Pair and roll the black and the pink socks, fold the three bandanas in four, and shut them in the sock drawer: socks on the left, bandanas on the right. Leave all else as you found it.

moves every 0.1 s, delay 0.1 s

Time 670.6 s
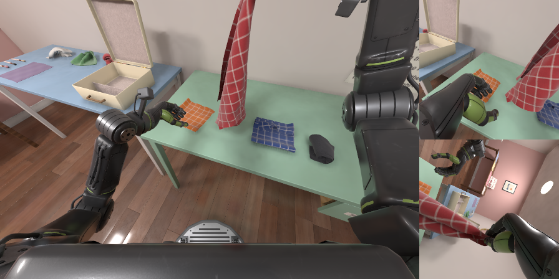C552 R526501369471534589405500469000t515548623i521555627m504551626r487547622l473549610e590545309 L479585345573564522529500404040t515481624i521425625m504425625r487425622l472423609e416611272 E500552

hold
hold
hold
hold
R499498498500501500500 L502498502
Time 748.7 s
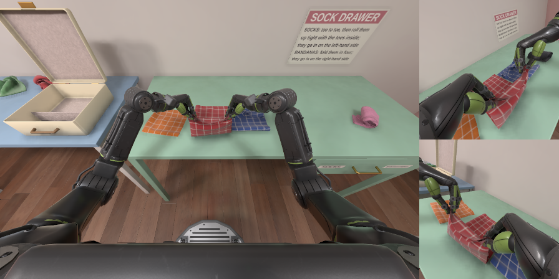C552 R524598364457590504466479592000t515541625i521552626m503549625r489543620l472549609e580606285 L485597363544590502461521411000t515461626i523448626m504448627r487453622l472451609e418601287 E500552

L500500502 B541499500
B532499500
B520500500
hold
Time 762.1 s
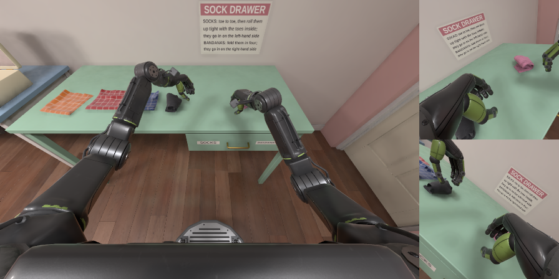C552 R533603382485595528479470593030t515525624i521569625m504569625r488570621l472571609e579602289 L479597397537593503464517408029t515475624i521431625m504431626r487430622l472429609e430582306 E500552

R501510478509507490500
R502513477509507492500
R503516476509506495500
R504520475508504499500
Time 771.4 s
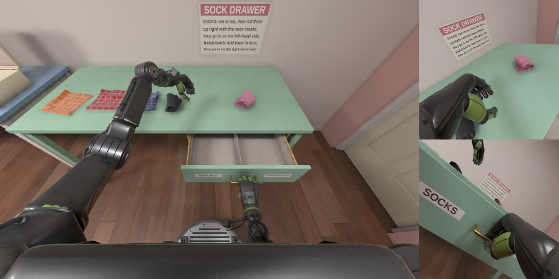C552 R539658313500577564500436577002t515539623i518555625m505555626r488558621l472553609e573615199 L479597398537593503464517408029t515475624i521431625m504431626r487430622l472429609e430582307 E500552

R500498492
R500498492
R500498492
R500498493
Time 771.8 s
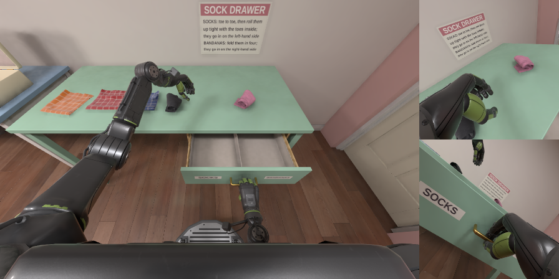C552 R539658310501577564500436577002t515539623i518555625m505555626r488558621l472553609e574613197 L479597398537593503464517408029t515475624i521431625m504431626r487430622l472429609e430582307 E500552

R500498493
R501498493
R501498492
R500498492
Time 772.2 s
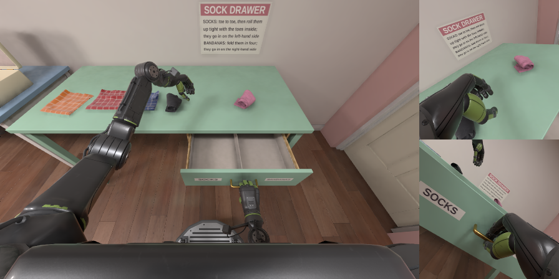C552 R539658308500577564499436577002t515539623i518555625m505555626r488558621l472553609e575612196 L479597398537593503464517408029t515475624i521431625m504431626r487430622l472429609e430582307 E500552

R500499492
R500499493
R500498493
R500498493
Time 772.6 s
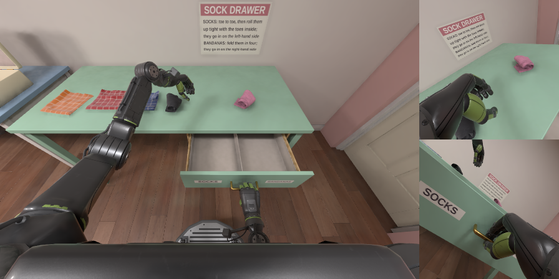C552 R539658305501576564499436576001t515539623i518555625m505555626r488558621l472553609e577611195 L479597398537593503464517408029t515475624i521431625m504431626r487430622l472429609e430582307 E500552

R500498493
R500499492
R500499492
R500498492
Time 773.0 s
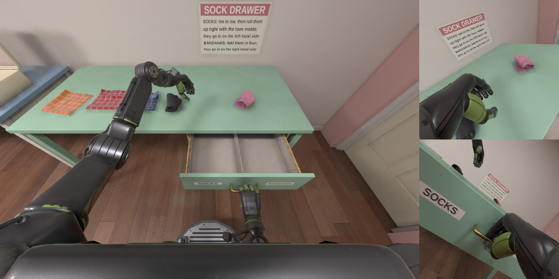C552 R539658303501576564500436576002t515539623i518555625m505555626r488558621l472553609e578610193 L479597398537593503464517408029t515475624i521431625m504431626r487430622l472429609e430582307 E500552

R501498492
R501499493
R500499493
R500498492
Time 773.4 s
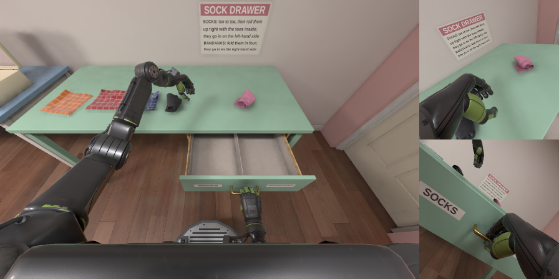C552 R539658300501576565499435576002t515539623i518555625m505555626r488558621l472553609e579609192 L479597398537593503464517408029t515475624i521431625m504431626r487430622l472429609e431582307 E500552

R500498492
R500499493
R500499493
R500498492
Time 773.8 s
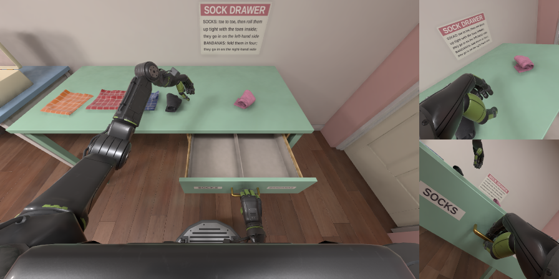C552 R539658298501576565499435576001t515539623i518555625m505555626r488558621l472553609e580608191 L479597398537593503464517408029t515475624i521431625m504431626r487430622l472429609e430582307 E500552

R500498492
R501499492
R501499492
R500498493
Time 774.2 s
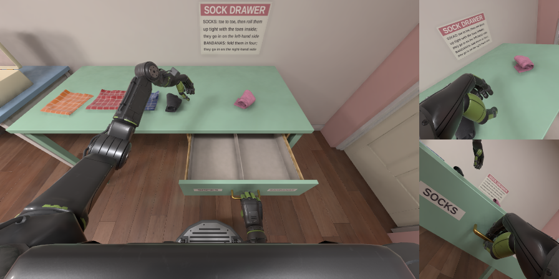C552 R539658295500576564499436576002t515539623i518555625m505555626r488558621l472553609e581606190 L479597398537593503464517408029t515475624i521431625m504431626r487430622l472429609e430582307 E500552

R500498493
R500498493
R500498492
R500499492
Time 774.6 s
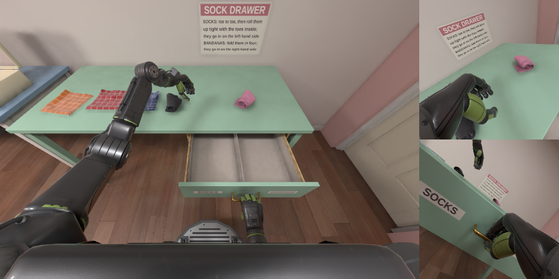C552 R538658293501577564500436577002t515539623i518555625m505555626r488558621l472553609e582605189 L479597398537593503464517408029t515475624i521431625m504431626r487430622l472429609e430582307 E500552

R500499492
R501498492
R501498493
R500499493
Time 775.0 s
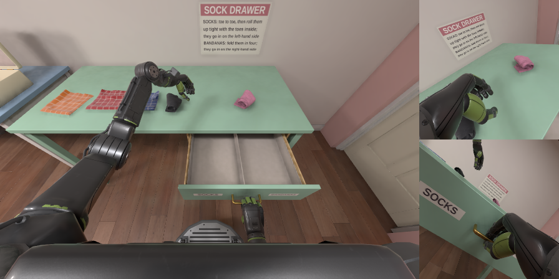C552 R539658290500577564499436577002t515539623i518555625m505555626r488558621l472553609e583604188 L479597398537593503464517408029t515475624i521431625m504431626r487430622l472429609e431582307 E500552

R500499493
R500498492
R500498492
R500498492
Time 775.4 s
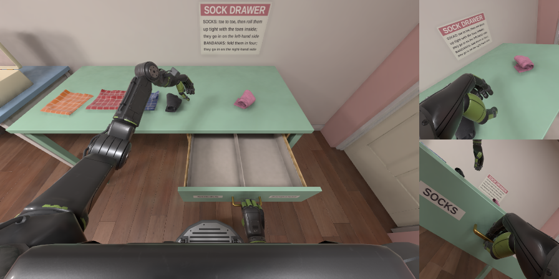C552 R538658288501577564499436577001t515539623i518555625m505555626r488558621l472553609e584603187 L479597398537593503464517408029t515475624i521431625m504431626r487430622l472429609e430582307 E500552

R500499493
R500499493
R501498492
R501498492
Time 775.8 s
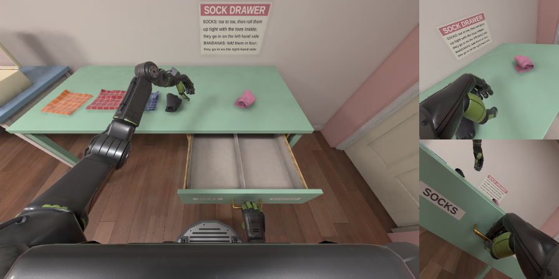C552 R538658286501576565499435576001t515539623i518555625m505555626r488558621l472553609e585602187 L479597398537593503464517408029t515475624i521431625m504431626r487430622l472429609e430582307 E500552

R500499493
R500499493
R500498492
R500498493
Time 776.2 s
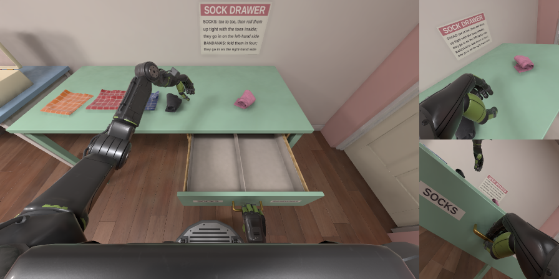C552 R538658283501576564499436576001t515539623i518555625m505555626r488558621l472553609e586600186 L479597398537593503464517408029t515475624i521431625m504431626r487430622l472429609e430582307 E500552

hold
hold
hold
R500499499500500500500
hold
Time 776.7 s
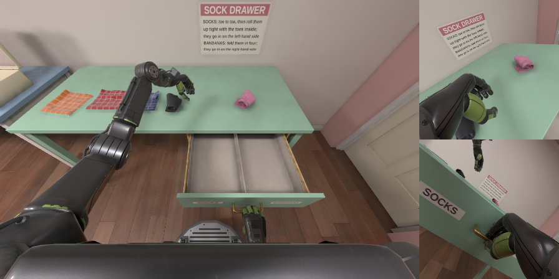C552 R538658282501576564499436577001t515539623i518555625m505555626r488558621l472553609e586600185 L479597398537593503464517408029t515475624i521431625m504431626r487430622l472429609e430582307 E500552

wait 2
Rt503522490i501486495m499492496
R500498498t502518493i502489496m499493497r500498499
R500498498500501502500t501511496i501493498m500496498r500499500
R500497498t500502499i499499499m501499499r500499500l500499500
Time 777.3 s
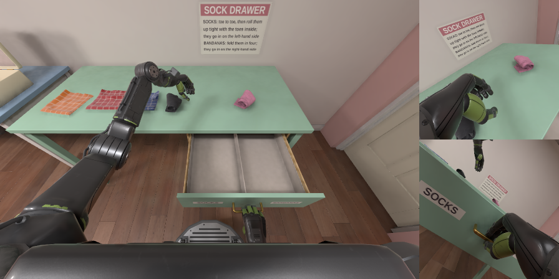C552 R538658282501577564499436577002t515539623i520555625m504555626r487558621l472553609e586600185 L479597398537593503464517408029t515475624i521431625m504431626r487430622l472429609e430582307 E500552

R500497497t500499500i498501500m501501500r500501500l500501500
Rt500497500i499503500m501503500r500503500l500502500
R500497497t500500499i499500499m501500499r500501500
R500496498t500498499i499502499m500502499r500503500l500504500
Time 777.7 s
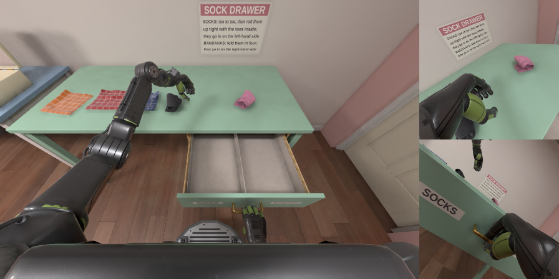C552 R538658281500577564500436577008t515536623i519559625m505558626r487560622l473554609e586599185 L479597398537593503464517408029t515475624i521431625m504431626r487430622l472429609e430582307 E500552

R500493495t500493500i500508499m500508499r500507500l498513500
R501483487t500490501i501509500m499510499r500506500l500512500
R505475483503500500500t500493502i502506501m499507500
R514472487509501500500m499502500l501505500
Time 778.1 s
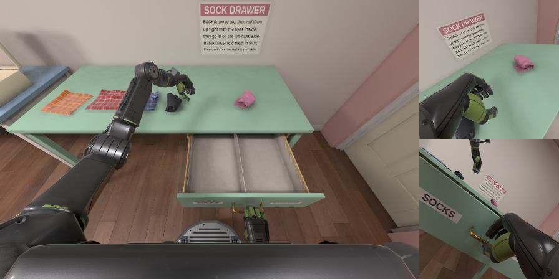C552 R539654279500577564500436577020t515530623i518565624m505565625r487566622l472564609e587596183 L479597398537593503464517408029t515475624i521431625m504431626r487430622l472429609e430582307 E500552

R520473492513502500500i502500500r500501500
R524473496516503500500i501500500
R523472501516503500500t500499500i501501500r500501500l500502500
R519471506513503500500l500501500
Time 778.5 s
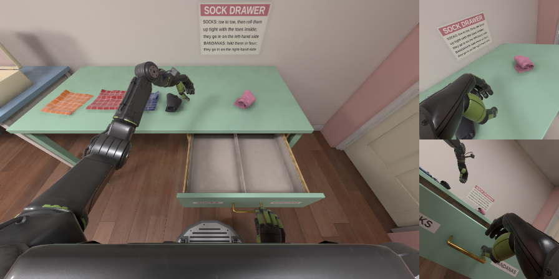C552 R548640275502562578503422562025t515527624i521567625m504567625r487567622l473569609e597589183 L479597398537593503464517408029t515475624i521431625m504431626r487430622l472429609e430582307 E500552

R514469512509503499500t500498500i500502500m500502500r500502500l500502500
R508466518505503499500e510496505
R503465524t500498500i500502500m500502500r500502500l500502500e508500507
R500469530500501500500e502506506
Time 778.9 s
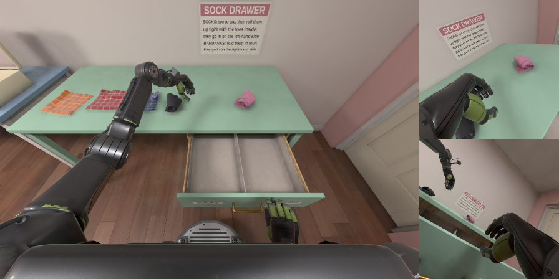C552 R553626281506553585504415553029t515525624i521569625m504569625r487569622l473571609e602586186 L479597398537593503464517408029t515475624i521431625m504431626r487430622l472429609e430582307 E500552

R500474535499500500500t500498500i500502500m500502500r500502500l500502500e497511507
R500481539498499500500i500501500e495517510
R500486541497498500500t500498500i500501500e493522515
R500488541497497500500t500499500i500501500e493525519
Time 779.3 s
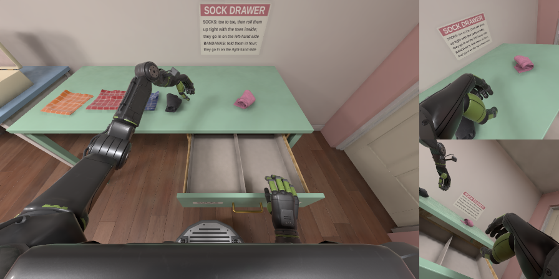C552 R553617298505555583504417555032t515523624i521570625m504571625r487571622l473573609e602591189 L479597398537593503464518408029t515475624i521431625m504431626r487430622l472429609e430582307 E500552

R500488541497496500500t500499500m500501500r500501500l500501500e496526525
R500488542497496500500t500499500i500501500e500525534
R500488541497496500500t500498500i500502500m500502500r500502500l500503500e510519542
R500490537495493499500e524506549
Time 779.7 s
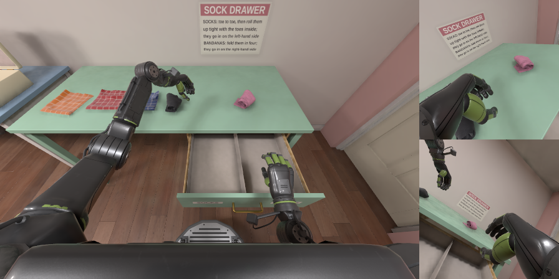C552 R553611316501559581501419559035t515522624i521571625m504572625r487572622l473574609e600602200 L479597398537593503464517408029t515475624i521431625m504431626r487430622l472429609e430582307 E500552

R501492533492490498500t500497500i500503500m500503500r500503500l500503500e535493553
R502492531491488498500e540480554
R502492529491487497500t500496500i500503500m500503500r500504500l500503500e540471553
R501493528491486497500e535465550
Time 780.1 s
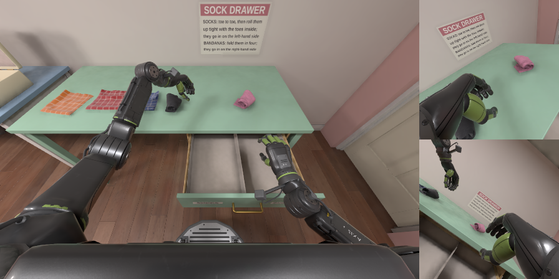C552 R554609330491568573489427567040t515520624i521574625m504575625r487575622l473577609e614600222 L479597398537593503464517408029t515475624i521431625m504431626r487430622l472429609e430582307 E500552

R501493528491486497500t500496500i500503500m500503500r500503500l500503500
R501492528491486497500
R501492528491487498500t500497500i500504500m500504500r500503500l499503500
R501492528491487498500
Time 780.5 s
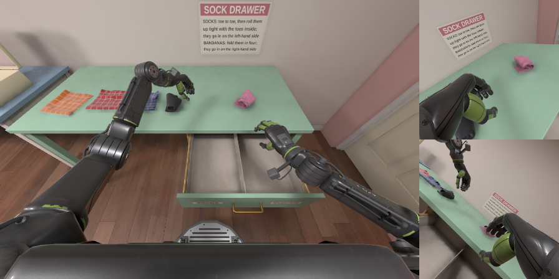C552 R554606343481578560471438573047t515516624i521577625m504578625r487578622l473580609e626584243 L479597398537593503464517408029t515475624i521431625m504431626r487430622l472429609e430582307 E500552

R501493528491487497500t500497500i500504500m500503500r500504500l500504500e504475533
R501493526491488497500i500502500m500502500e500481530
R499494525492489498500t500497500i500502500m500503500r500503500l500503500
R500495528493489497500t501496500i500503500m500503500r500503500l500503500
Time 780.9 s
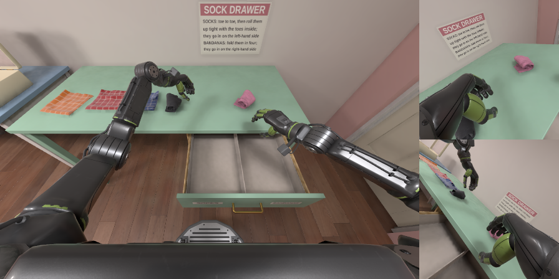C552 R555604354475586544455449574054t514513624i521581625m504581626r487582622l473585609e629573257 L479597398537593503464517408029t515475624i521431625m504431626r487430622l472429609e430582307 E500552

R501495532493489496500t501499500i500501500m500501500r501500500l500501500
R501495535493490494500t500495500i500505500m500505500r500505500l501501500
R500496538493489493500t500499500i500501500m500501500r500501500l500502500
R499497539493489492500t500493500i500507500m500507500r500507500l500506499
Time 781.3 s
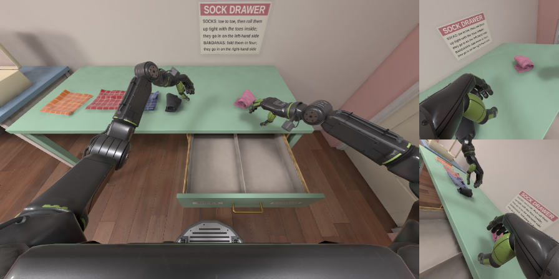C552 R556603369476592530441462571061t515509624i521585625m504585626r488585622l473587609e625566272 L479597398537593503464517408029t515475624i521431625m504431626r487430622l472429609e430582306 E500552

R499497539493489492500t500498500i500501500m500501500r500501500l499501500
R500497538493489492500t500492500i500507500m500507500r500507500l500505498
R501497536493490492500i500505500m500505500
R501498532494492493500t500494500i500506500m500506500r500506500l500507497
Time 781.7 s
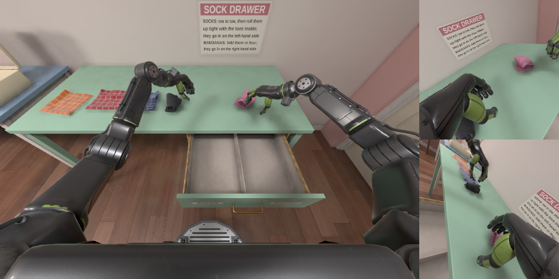C552 R557603384482597517427475564069t515505624i521588626m504588626r487589622l473589609e610566291 L479597397537593503464517408029t515475624i521431625m504431626r487430622l472429609e430582306 E500552

R500498524496494495500l499505498
R500498514498496497500
R501499505
R501499500
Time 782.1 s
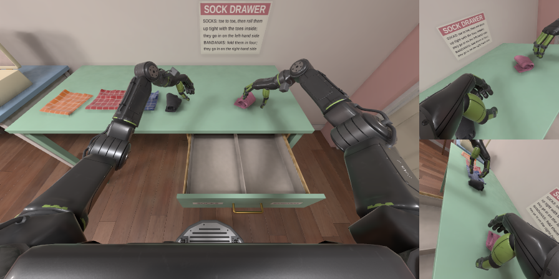C552 R557602394487599508419485557080t515499624i521594626m504594626r487595622l473594607e594562304 L479597397537593503464517408029t515475624i521431625m504431626r487430622l472429609e430582306 E500552

hold
hold
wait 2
R499499498
hold
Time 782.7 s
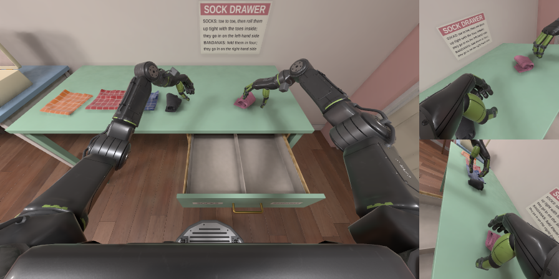C552 R557602395487599508419485557080t515499624i521594626m504594626r487595622l473594607e594562305 L479597397537593503464517408029t515475624i521431625m504431626r487430622l472429609e430582306 E500552

R499499498
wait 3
B505500500
B516500500
B528499500
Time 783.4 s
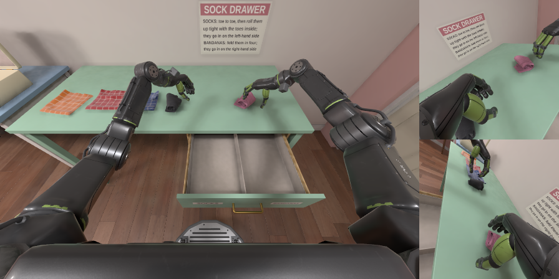C552 R557602395488599508419485557080t515499624i521594626m504594626r487595622l473594607e594562306 L479597398537593503464518408029t515475624i521431625m504431626r487430622l472429609e430582307 E500552

B537499501
B541499501
B541499500
B537499500
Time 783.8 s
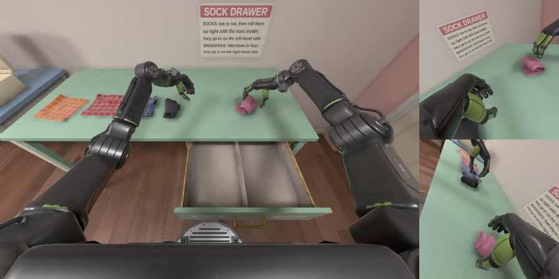C552 R557603395487599508419485557080t515499624i521594626m504594626r487595622l473594607e593562305 L479598398537593503464517408029t515475624i521431625m504431626r487430622l472429609e430582306 E500552

B528500500
B516500500
hold
hold
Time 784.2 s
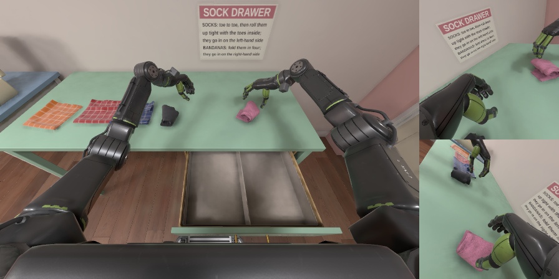C553 R557603393488599508419485557080t515499624i521594626m504594626r487595622l473594607e595562303 L479598396537593503464517408029t515475624i521431625m504431626r487430622l472429609e429582304 E500552

hold
hold
hold
hold
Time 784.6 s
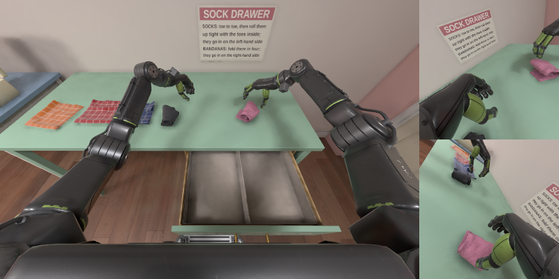C552 R557602395487599508419485557080t515499624i521594626m504594626r487595622l473594607e594562306 L479597397537593503464518408029t515475624i521431625m504431626r487430622l472429609e430582307 E500552

hold
hold
hold
hold
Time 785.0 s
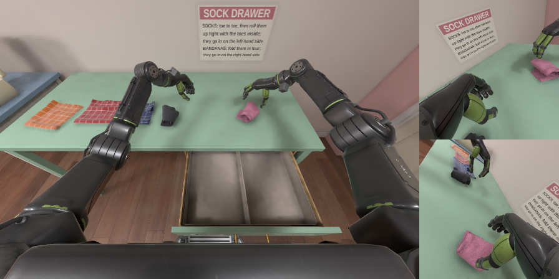C552 R557603394487599508419485557080t515499624i521594626m504594626r487595622l473594607e594562305 L479597397537593503464517408029t515475624i521431625m504431626r487430622l472429609e430582306 E500552

R499503499500500499500
R498508499499500498500t500499500i500501500m500501500r500501500l500503499
R498515499498500497500
R497521499497500496500t500499500i500502500m500502500r500502500
